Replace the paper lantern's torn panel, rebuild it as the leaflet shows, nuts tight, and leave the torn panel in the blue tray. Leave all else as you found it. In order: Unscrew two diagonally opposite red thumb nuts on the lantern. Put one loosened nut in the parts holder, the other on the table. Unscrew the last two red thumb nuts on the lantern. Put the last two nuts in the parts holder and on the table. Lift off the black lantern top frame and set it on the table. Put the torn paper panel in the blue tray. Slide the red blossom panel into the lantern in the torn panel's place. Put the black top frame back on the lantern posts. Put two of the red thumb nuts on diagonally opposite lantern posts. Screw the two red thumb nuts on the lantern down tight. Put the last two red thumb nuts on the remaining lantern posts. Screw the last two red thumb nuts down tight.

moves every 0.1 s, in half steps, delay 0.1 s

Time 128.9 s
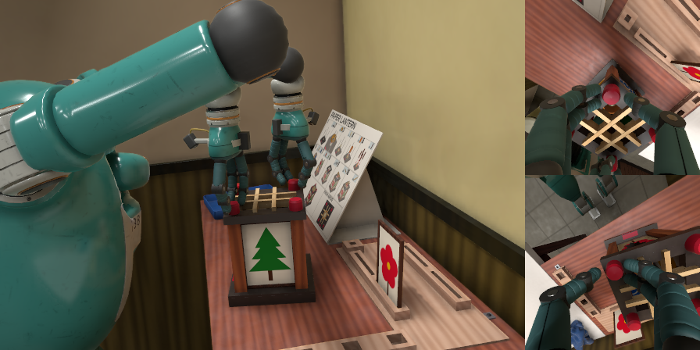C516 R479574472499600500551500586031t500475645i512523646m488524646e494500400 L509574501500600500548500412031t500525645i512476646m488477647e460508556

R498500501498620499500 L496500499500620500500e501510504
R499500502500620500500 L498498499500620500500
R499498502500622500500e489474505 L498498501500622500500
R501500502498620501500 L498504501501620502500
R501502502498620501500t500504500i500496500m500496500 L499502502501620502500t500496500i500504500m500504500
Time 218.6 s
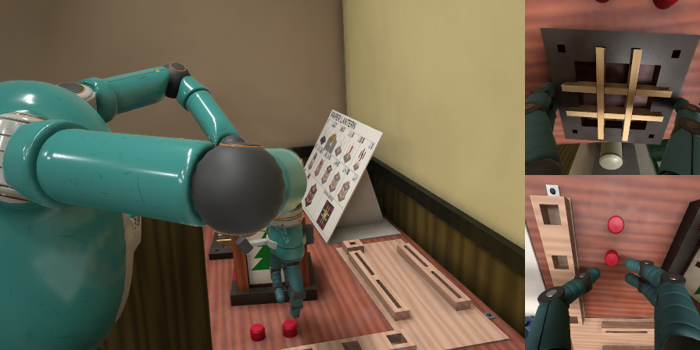C516 R503611441500600500477500597034t500474645i512525647m488525647e490537369 L475623541500600503500503400126t500588638i512418642m488418642e437525589

L500476500t500478510i500516506m500517506
L502448501i500516506
L501426502i500517506e480452504
L500410500
L500404500
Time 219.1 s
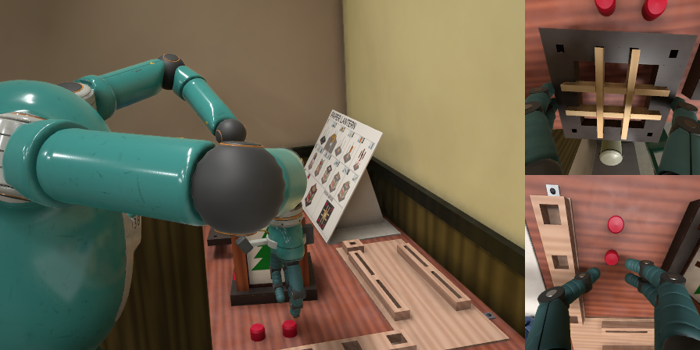C516 R503610441500600500477500597034t500474645i512525647m488525647e490536369 L475608541501600503500503400126t500586639i512418642m488419642e432516590

L500402500
L502402499
L501402498
L501402496e480456496
L506404484e495456485
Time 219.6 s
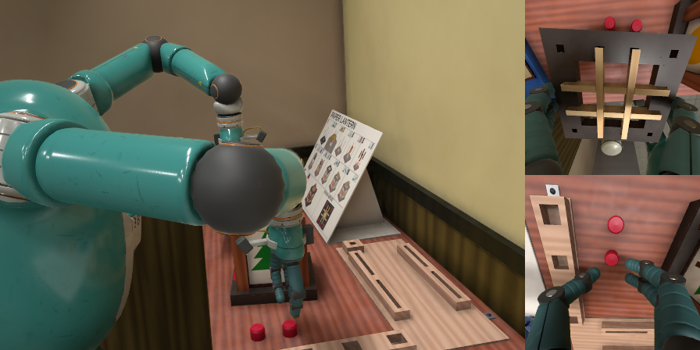C516 R503611441500600500477500597034t500474645i512525647m488525647e490537369 L475582541500600503500503400126t500586639i512419642m488419642e425505591

L514410464e512460478
L524428439e539468463
L530450418e560472449
L535472400e576478434
L538490391e582486424
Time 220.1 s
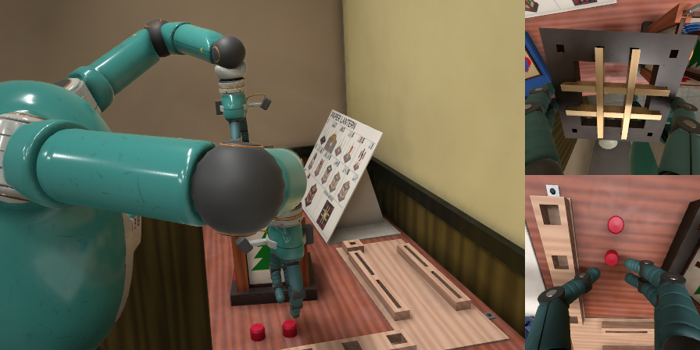C516 R503611441500600500477500597034t500474645i512525647m488525647e490537369 L481565523500600503500503400126t500586639i512419642m488419642e436496580

L540500390e580494418
L539500392e571496414
L536502395t500480508m500517506e562500415
L533500407e549500421
L525510430
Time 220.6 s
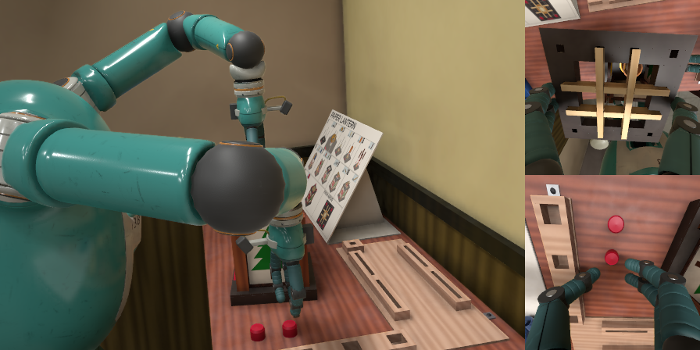C516 R503611441500600500477500597034t500474645i512525647m488525647e490537369 L491565495499600503500503400126t500587638i512419642m488419642e455495557

L515518454
L508528477
L504534493
L500524500
L500510500
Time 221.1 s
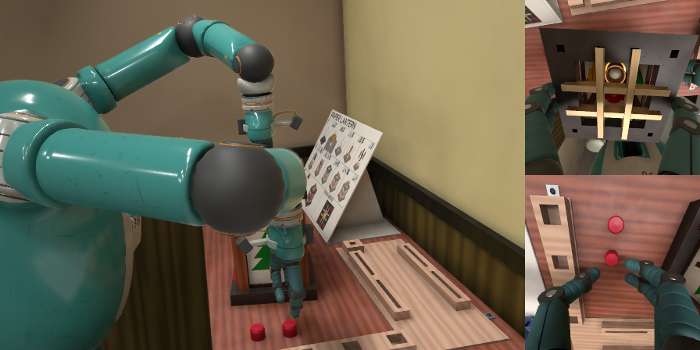C516 R503611441500600500477500597034t500474645i512525647m488525647e490537369 L493572489500600503500503400126t500587638i512419642m488419642e459499551

L501502502
hold
hold
hold
L499500498
L499500498499500502500
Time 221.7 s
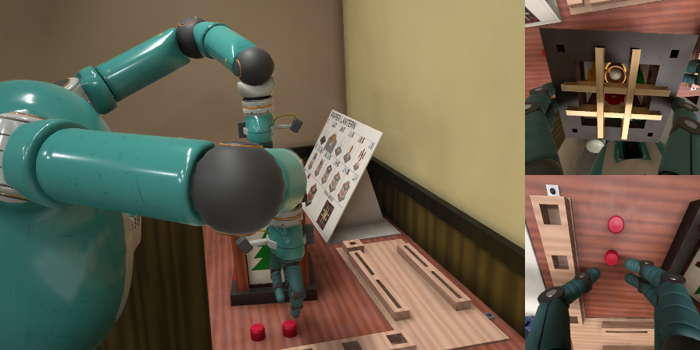C516 R503611441500600500477500597034t500474645i512525647m488525647e490537369 L493573489500600503500503400126t500587638i512419642m488419642e459499551

L500506500
L500508500
L500508500
hold
hold
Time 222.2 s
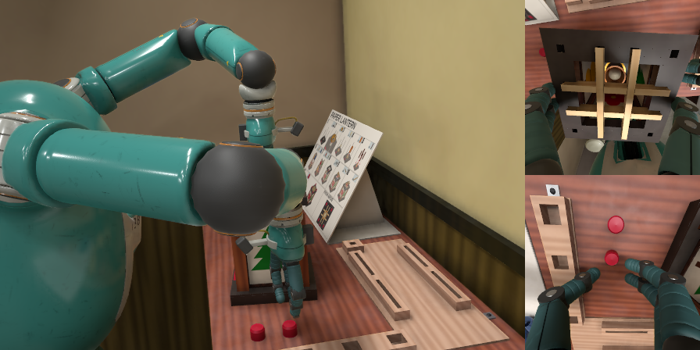C516 R503611441500600500477500597034t500474645i512525647m488525647e490537369 L493574489499600502500502400126t500587638i512419642m488419642e460500551

hold
L500506500
L500514500
L500522500
L500524500
L500522500
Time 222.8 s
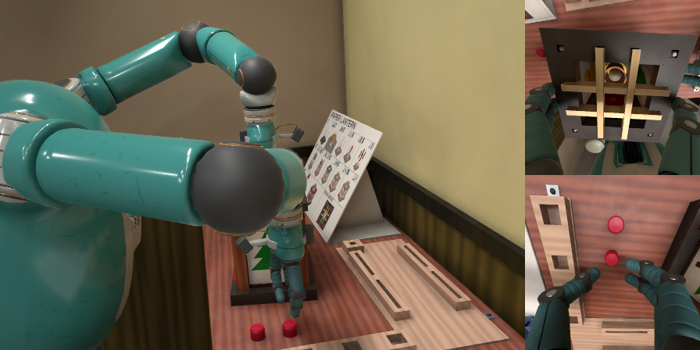C516 R503611441500600500477500597034t500474645i512525647m488525647e490537369 L493578489499600502500502400126t500587638i512419642m488419642e461503551

L499516498t500486507i500513505m500512505
L498508499t500495503i500504502m500504502
L500504500t500501499i500499499m500499499
Lt500502498i500498498m500498498
Lt500503498i500497498m500497498
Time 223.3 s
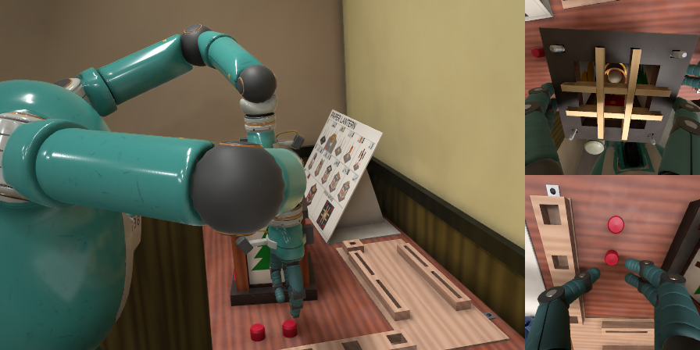C516 R503611441500600500477500597034t500474645i512525647m488525647e490537369 L493581489499600502500502400126t500589637i512417641m488417641e461504551

Lt500503497i500496497m500496497
Lm500497498
Lt500499500i500496498m500496497
Lt500499501m500497498
Li500498499
Lt500499501
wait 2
